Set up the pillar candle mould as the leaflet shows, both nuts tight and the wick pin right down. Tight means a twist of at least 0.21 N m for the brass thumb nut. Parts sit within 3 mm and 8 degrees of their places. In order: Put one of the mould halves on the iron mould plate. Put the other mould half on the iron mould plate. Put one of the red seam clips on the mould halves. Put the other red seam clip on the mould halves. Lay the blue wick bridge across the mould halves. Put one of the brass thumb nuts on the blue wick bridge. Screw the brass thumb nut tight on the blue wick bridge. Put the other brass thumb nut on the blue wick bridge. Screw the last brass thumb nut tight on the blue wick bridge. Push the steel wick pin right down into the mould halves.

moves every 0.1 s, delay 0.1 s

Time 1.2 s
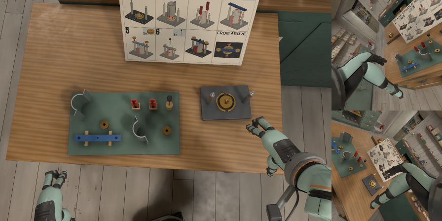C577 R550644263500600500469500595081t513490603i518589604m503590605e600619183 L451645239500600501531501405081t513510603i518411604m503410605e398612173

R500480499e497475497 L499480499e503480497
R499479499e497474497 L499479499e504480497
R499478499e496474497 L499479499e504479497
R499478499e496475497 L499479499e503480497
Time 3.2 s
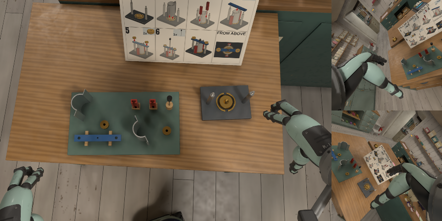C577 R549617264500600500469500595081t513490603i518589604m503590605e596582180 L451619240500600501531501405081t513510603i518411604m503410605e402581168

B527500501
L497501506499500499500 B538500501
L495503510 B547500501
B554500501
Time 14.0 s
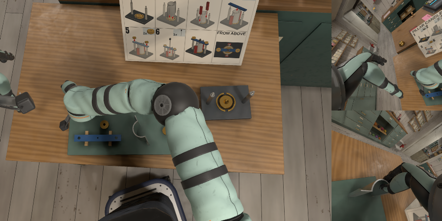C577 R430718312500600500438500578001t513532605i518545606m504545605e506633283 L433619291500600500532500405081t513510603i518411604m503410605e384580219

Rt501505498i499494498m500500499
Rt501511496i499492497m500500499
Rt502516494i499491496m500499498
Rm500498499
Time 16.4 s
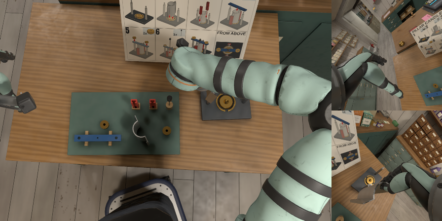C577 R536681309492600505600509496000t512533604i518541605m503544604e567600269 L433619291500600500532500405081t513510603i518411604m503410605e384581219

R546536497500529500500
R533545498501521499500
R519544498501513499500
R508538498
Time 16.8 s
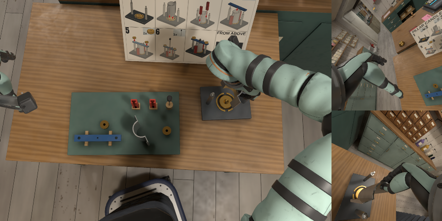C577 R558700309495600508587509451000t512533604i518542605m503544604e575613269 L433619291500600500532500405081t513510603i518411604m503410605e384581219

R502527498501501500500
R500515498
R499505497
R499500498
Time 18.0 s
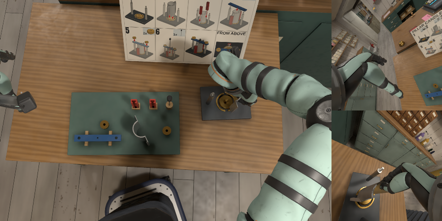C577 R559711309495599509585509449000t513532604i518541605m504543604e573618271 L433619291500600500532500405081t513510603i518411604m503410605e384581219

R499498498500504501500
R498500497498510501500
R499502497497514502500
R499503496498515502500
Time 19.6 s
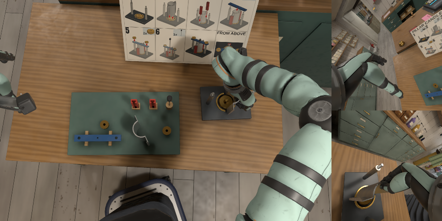C577 R559715307494600507571509430000t512533604i518542605m504543604e572622273 L433619291500600500532500405081t513510603i518411604m503410605e384581219

R499493499
hold
R500496497
hold
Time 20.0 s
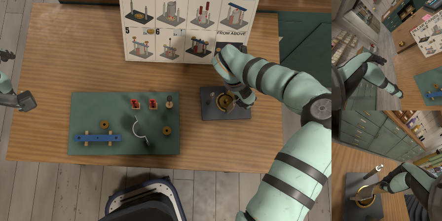C577 R558713308494600507571509430000t513533604i518542605m504543604e573621272 L433619292500600500532500405081t513510603i518411604m503410605e384581219

hold
hold
hold
R499497499500499500500
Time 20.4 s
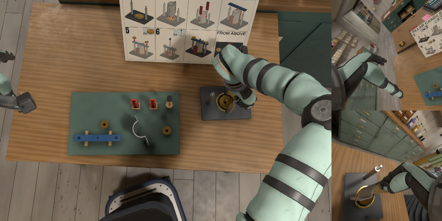C577 R559713308494600507571509430000t513533604i518542605m504543604e573621272 L433619291500600500532500405081t513510603i518411604m503410605e384581219

R500496498501498501500
R500498498501498501500
R500501498
R499502499m500495496
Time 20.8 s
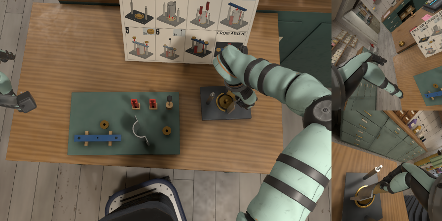C577 R559713308493599507573510432000t513533604i518542605m504543604e573621272 L433619291500600500532500405081t513510603i518411604m503410605e384581219

R499503499
R499503499
R499502499
R499500498t503515494m501497498
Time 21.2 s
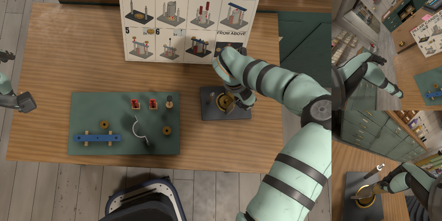C577 R559715308493599507573510432000t513533604i518542605m503542603e573622273 L433619291500600500532500405081t513510603i518411604m503410605e384581219

R500499498
hold
hold
Rt502511496i499494498m500497499
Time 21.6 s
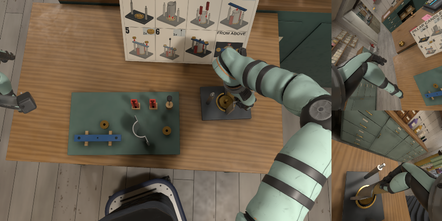C577 R559716308493599507573510432000t513533604i518542605m504543603e573623272 L433619291500600500532500405081t513510603i518411604m503410605e384581219

Rt501504499i500498500m500499500
Rt500499500i500501500m500501500
Rt500499500
Rt500499500i500502501m500502500
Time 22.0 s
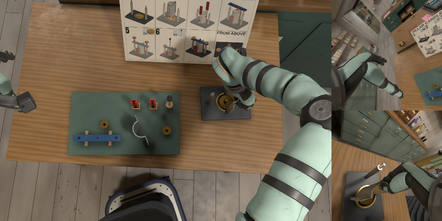C577 R559716308493599507573510432000t513531605i518542605m504544603e573623272 L433619291500600500532500405081t513510603i518411604m503410605e384581219

Rt501499500i500505501m500503500
Rt501495499i500507500m500507500
Rt500494499i500515499m500507501
Rt500496500i500513500
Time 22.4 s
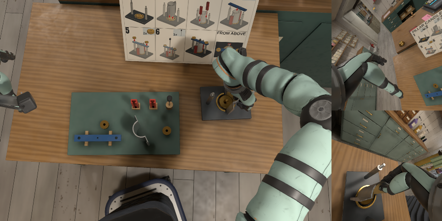C577 R559716308492599507573510432007t513528604i518546606m504549603e573623272 L433619291500600500532500405081t513510603i518411604m503410605e384581219

Rt500499501i500506500
Rt500501500i500499500m500501501
Rt500501500
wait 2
R499493499t500498500i500502500m500502500
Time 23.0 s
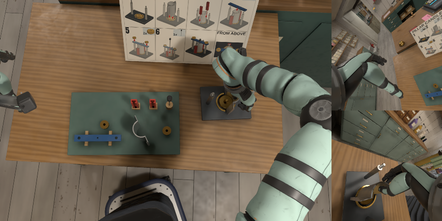C577 R559716308492599507573510432015t513526605i518553605m504553605e573623272 L433619291500600500532500405081t513510603i518411604m503410605e384581219

R499486499
R498475499
R496468497500502500500
R486470493499507499500
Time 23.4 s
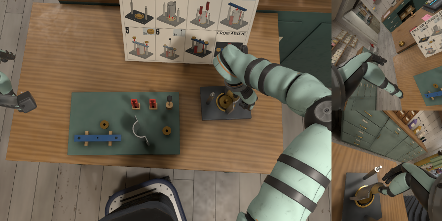C577 R558710308492599507573511432018t513524605i518555605m504554605e574619271 L433619291500600500532500405081t513510603i518411604m503410605e384581219

R474477490499512499500
R460487486499519499500
R448494481498525499500
R439498478497529499500
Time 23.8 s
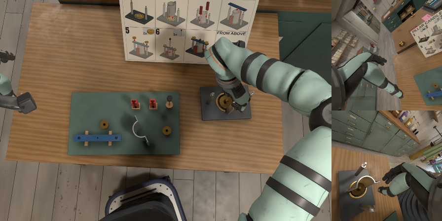C577 R548701304495600508559509420019t513524605i518555605m504555605e572616271 L433619291500600500532500405081t513510603i518411604m503410605e384581219

R434499476497532500500
R433499475497533500500
R433498474497533501500e481516512
R433499474497533501500e483516510
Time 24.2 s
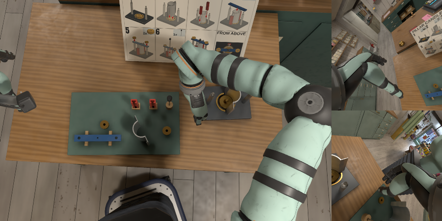C577 R516700293501600505511505401019t513524605i518555605m504555605e562623279 L433619291500600500532500405081t513510603i518411604m503410605e384581219

R434500475497533502500e484518509
R440502477498530502500
R447505480498526502500
R460512484498520502500
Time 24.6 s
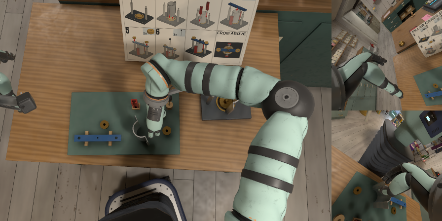C577 R489701284502600502465502406019t513524605i518555605m504555605e555630282 L433619291500600500532500405081t513510603i518411604m503410605e384581219

R473519489499514502500
R485518494500508502500
R494512497
R499505498
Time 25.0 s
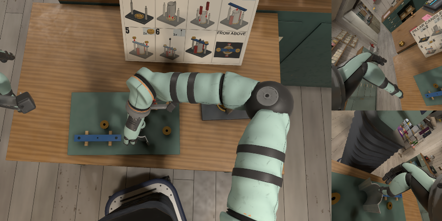C577 R479708280501600500450500414019t513524605i518555605m504555605e552635283 L433619291500600500532500405081t513510603i518411604m503410605e384581219

R500501498
hold
hold
hold
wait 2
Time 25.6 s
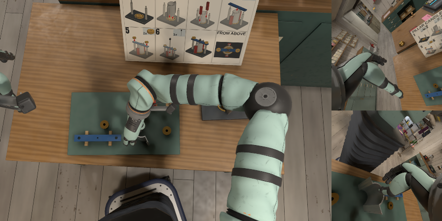C577 R479710280500600500449500414019t513524605i518555605m504555605e552636283 L433619291500600500532500405081t513510603i518411604m503410605e384581219

R501499499
hold
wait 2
R500507498
R500514498
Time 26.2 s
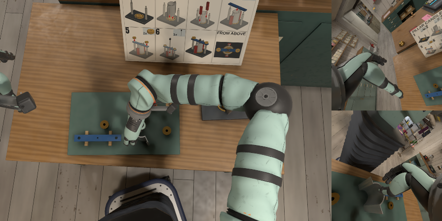C577 R479710280500600500449500414019t513524605i518555605m504555605e552636283 L433619291500600500532500405081t513510603i518411604m503410605e384581219

R500514499
R500511499
R500508499
R500505499
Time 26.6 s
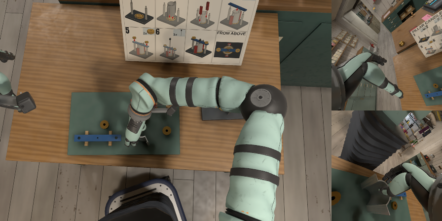C577 R479716280500600500449500414019t513524605i518555605m504555605e551640283 L433619291500600500532500405081t513510603i518411604m503410605e384581219

hold
hold
Rt500503500i500497500m500498500
Rt500506500i500495500m500495500
Ri500494500
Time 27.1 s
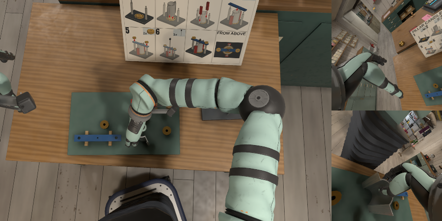C577 R479718280500600500449500414018t513524605i518555605m504554605e551641283 L433619291500600500532500405081t513510603i518411604m503410605e384581219

Rt500505500i500494500m499495500
Rt500505500i500494500m499495500
Rt500505500i500494500m500495500
Rt500505500i500494500m500495500
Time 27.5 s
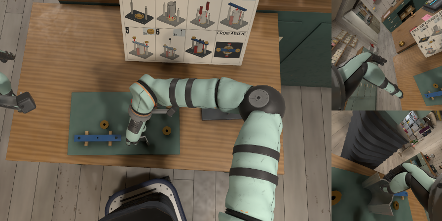C577 R479718280500600500449500414005t513531605i518548606m503548605e551641283 L433619291500600500532500405081t513510603i518411604m503410605e384581219

Rt500504500m500497500
Rt500505498i499495498m500499499
Rt501510495i499493496m500498498
Rt502515494i499492496m501497498
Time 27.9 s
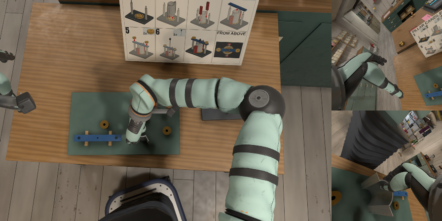C577 R479718280500600500449500414000t513532605i518543606m503544605e551641283 L433619291500600500532500405081t513510603i518411604m503410605e384581219

Rt502514494i499493496
Rt502514495i499491497m500496499
Rm500496498
Ri499490496m500495498
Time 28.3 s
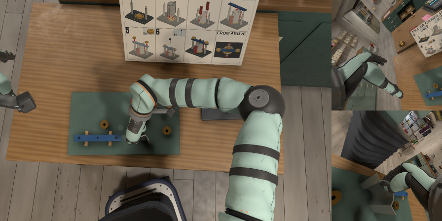C577 R479718280500600500449500414000t513534604i518544606m504545605e551641283 L433619291500600500532500405081t513510603i518411604m503410605e384581219

hold
R499494499
R499488499
R500482499
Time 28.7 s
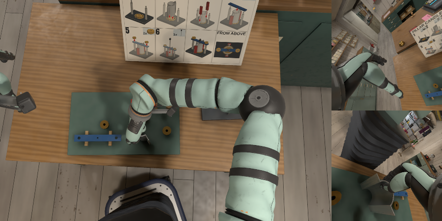C577 R479717280500600500449500414000t512534604i517543605m503544605e551641283 L433619291500600500532500405081t513510603i518411604m503410605e384581219

R500479499
R500481498
R500486499
R500492499
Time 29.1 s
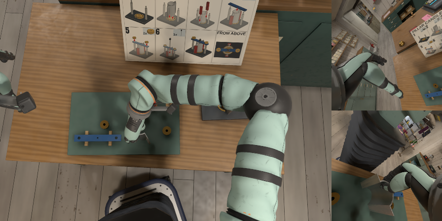C577 R479709280500600500449500414000t512534604i517543605m503544605e552636283 L433619291500600500532500405081t513510603i518411604m503410605e384581219

hold
hold
hold
R500492499
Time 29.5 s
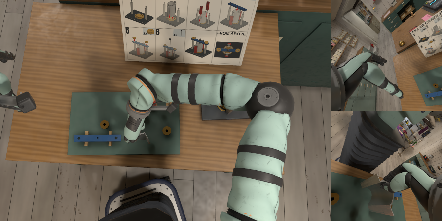C577 R479708280500600500449500414000t512534604i517543605m503544605e552635283 L433619291500600500532500405081t513510603i518411604m503410605e384581219

R502484500500501500500
R510470504500503500500
R521459507501505500500
R536454513501508500500
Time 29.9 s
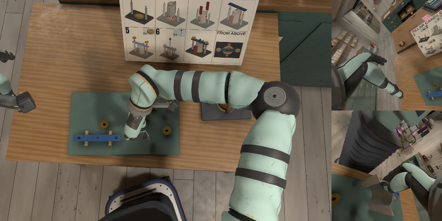C577 R481701281500600500447500415000t512534604i517543605m503544605e556631282 L433619291500600500532500405081t513510603i518411604m503410605e384581219

R549455519501511500500
R559465524501513500500
R565478527501514500500
R567489527501515499500
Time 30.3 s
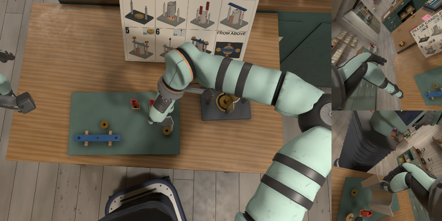C577 R505682291499600503433501426000t512534604i517543605m503544605e579619267 L433619291500600500532500405081t513510603i518411604m503410605e384581219

R566496527501516499500
R562499526501515499500e519494478
R557501523501513499500
R544510517501510499500
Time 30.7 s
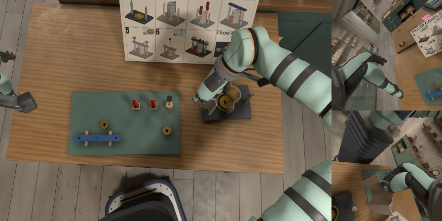C577 R530681302499600504419502441000t512534604i517543605m503544605e587617258 L433619291500600500532500405081t513510603i518411604m503410605e384581219

R530522511501507499500
R516536506
R506546502501501499500
R501548500
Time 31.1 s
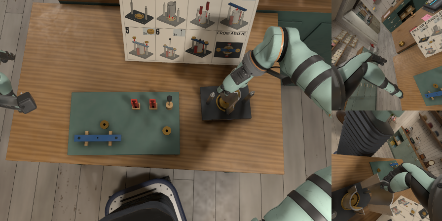C577 R545691307500600504413502451000t512534604i517543605m503544605e589620257 L433619291500600500532500405081t513510603i518411604m503410605e384581219

R500543498
R499530498i500492497
R499517498
R499507498
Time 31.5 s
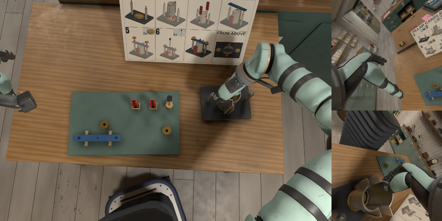C577 R545710308500600505413503451000t513534604i517543606m503544605e586628261 L433619291500600500532500405081t513510603i518411604m503410605e384581219

hold
hold
hold
hold
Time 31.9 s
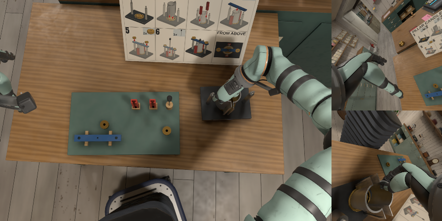C577 R545712308501600505413503451000t513534604i518544606m503544605e586630262 L433619291500600500532500405081t513510603i518411604m503410605e384581218

R500498498
R502499498501500499500
R503500498502499498500
R504500498502498498500
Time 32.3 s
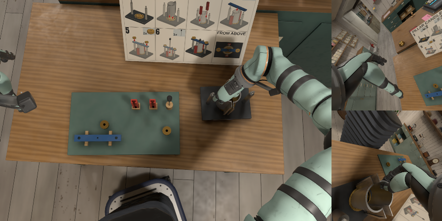C577 R546712308501600506413504451000t513534604i518544606m503544605e586629262 L433619291500600500532500405081t513510603i518411604m503410605e384581219

R503501498
R501502499
R500502499
R500503498
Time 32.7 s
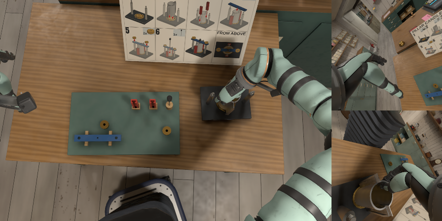C577 R547714308503600507414506449000t513534604i518544606m503544605e586630262 L433619291500600500532500405081t513510603i518411604m503410605e384581219

R499503498
R499502499
R500501499
hold
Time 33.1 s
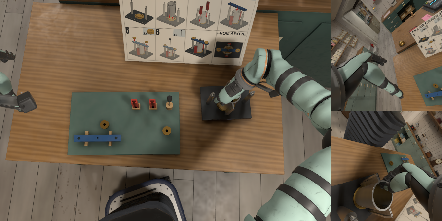C577 R547716308503600507414506449000t513534604i518544606m503544605e586631262 L433619291500600500532500405081t513510603i518411604m503410605e384581219

hold
Rt501508497i500495498m500498499
Rt500501500i500499500m500499500
Rt500499500i500501500m500501500
Rt500499500i499502500m500502500
Rt500498500i500503500m500503500
Rt500498500i500503500m500503500
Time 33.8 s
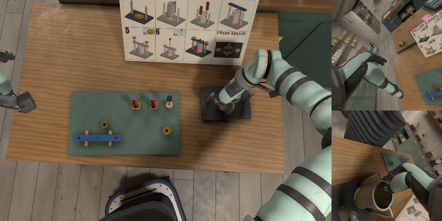C577 R547716308503600507414506449001t512532605i518545606m503545605e586631262 L433619291500600500532500405081t513510603i518411604m503410605e384581219

Rt500493500i500508500m500507500
Rt500495500
Rt500496500i500504500
hold
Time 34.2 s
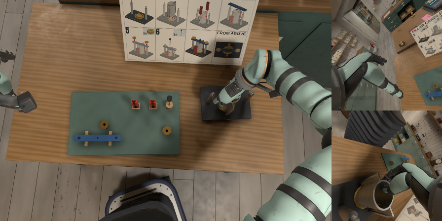C577 R548716308503600507414506449012t512527605i518552606m503552605e586631262 L433619291500600500532500405081t513510603i518411604m503410605e384581219

Ri500500499
hold
R499496499
R499490499
R500482498
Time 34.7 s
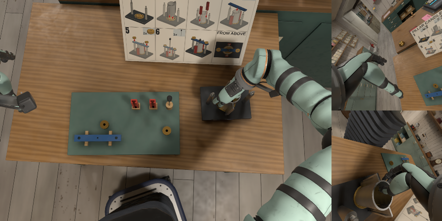C577 R547715308503600507414506449015t512526605i518553605m503553605e586631262 L433619291500600500532500405081t513510603i518411604m503410605e384581219

R500476498
R499474498
R499479498
R499486499
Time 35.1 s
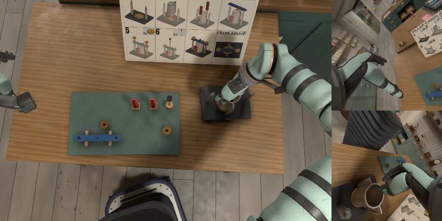C577 R547705307503600508414506450015t512526605i518553605m503553605e588625259 L433619291500600500532500405081t513510603i518411604m503410605e384581219

hold
R499497499
R499498499
hold
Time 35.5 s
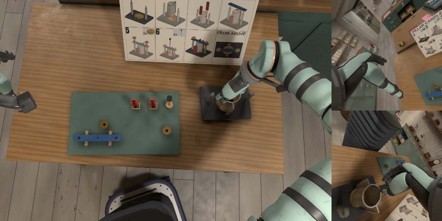C577 R547704308503600507414506449015t512526605i518553605m503553605e588625259 L433619291500600500532500405081t513510603i518411604m503410605e384581219

hold
hold
R499498498
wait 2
R499498499
Rt500497501i500504502m500498498
Rt500486502i499516503m501489489
Rt500474501i497527501m501483474
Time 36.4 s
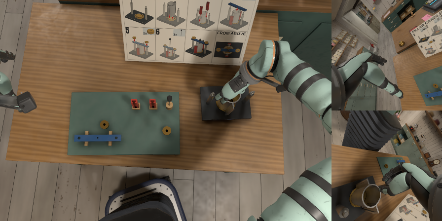C577 R547704308503600507414506449016t512525605i518554606m503553605e588625259 L433619291500600500532500405081t513510603i518411604m503410605e384581219

Rt501469498i496529497m501488468
Rt500476497i496520496m501495474
Rt500487497m501499486
Rm501498494
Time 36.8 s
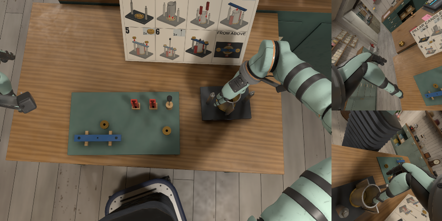C577 R547703308503600507414506449054t513495605i514586605m505537571e588625259 L433619291500600500532500405081t513510603i518411604m503410605e384581219

Rm500500495
R499498498t500503501i500498501
R494496498500501500500t500508501i500492501
R487493499500503500500t500511501i500488501
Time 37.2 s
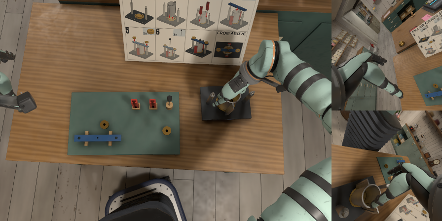C577 R547703308503600507414506449059t512490603i513587604m505536563e588625259 L433619291500600500532500405081t513510603i518411604m503410605e384581219

R476490499499505500500t500512500i500488500e495494504
R465488499499507500500t500511500i500489500
R453490499499510501500t500511500i500489500
R443494499499512501500t500512500i500488500
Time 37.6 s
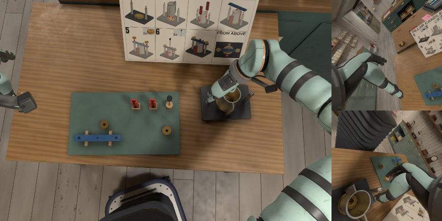C577 R537700308503600506410506456037t513504605i513572605m505536563e586623261 L433619291500600500532500405081t513510603i518411604m503410605e384581219

R437497499498513501500t500511500i500496500
R435499499498514502500i500495500
R434500499499514502500t500501499i500495499m500500499
R435502499499514502500t500499500i500498500m500500499
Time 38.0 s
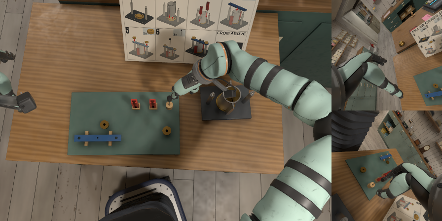C577 R511699308503600502403504474020t513517605i513563606m505536563e578625269 L433619291500600500532500405081t513510603i518411604m503410605e384581219

R440509499500513502500t500501500i500498500
R446518498500512502500t501507499i501494499m500500499
R457524498500509502500t500501500i500499500m500500501
R470528499500507502500t500500501i499502500
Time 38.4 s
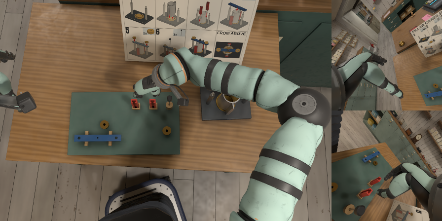C577 R484704308502600500400502493016t513519604i513559605m505536561e563629279 L433619291500600500532500405081t513510603i518411604m503410605e384580219

R483523499t500498500e482512507
R493515499e489507504
R498507499501501500500e496504501
hold
